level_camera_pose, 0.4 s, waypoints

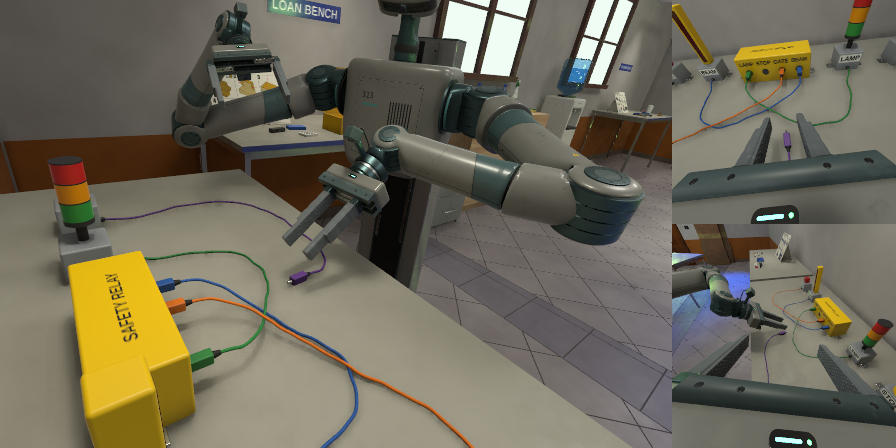R -165 103 807, 36 51 -78, -93 14 -34, 128. L -33 301 543, -60 57 -56, -68 0 73, 47. Camera 379, 4 43 90, 100 -9 0
R459526452536551422407514466128 L492575386440557444432500573047

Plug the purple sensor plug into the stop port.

L497580391440558444431500573047
